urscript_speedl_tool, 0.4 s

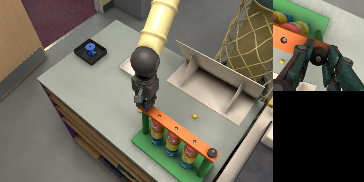R 7 774 489, 0 100 0, -81 0 59, 27. Camera 1045, -3 82 57, 100 3 0

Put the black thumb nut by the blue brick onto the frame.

speedl(in_tool([0.001, -0.002, 0.000, 0.00, 0.00, 2.01]), a=5)
rq_move(255)
